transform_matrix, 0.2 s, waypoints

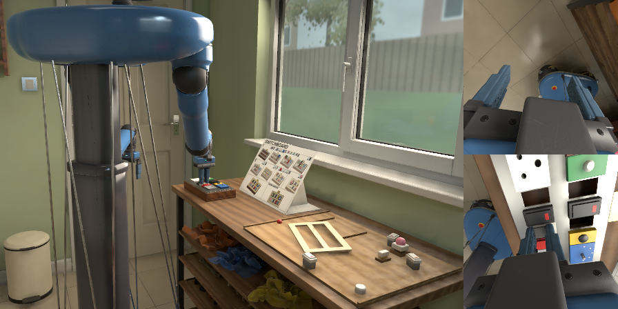R 618 -23 69, 0 0 -100, 78 -63 0, 18. L 534 350 77, 0 0 -100, 0 -100 0, 94. Base. Camera -1050 -772 548, 92 34 -18, 35 -94 2
right matrix: 0.631 0.776 -0.001 0.618 0.776 -0.631 0.002 -0.023 0.000 -0.002 -1.000 0.069; gripper: 0.018
left matrix: 1.000 0.000 0.001 0.534 0.000 -1.000 0.000 0.350 0.001 0.000 -1.000 0.077; gripper: 0.094
base: 0.000 0.000 0.000

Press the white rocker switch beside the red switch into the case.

right matrix: 0.631 0.776 -0.002 0.619 0.776 -0.631 0.002 -0.024 0.000 -0.003 -1.000 0.077; gripper: 0.055
left matrix: 1.000 0.000 0.000 0.535 0.000 -1.000 0.000 0.350 0.000 0.000 -1.000 0.076
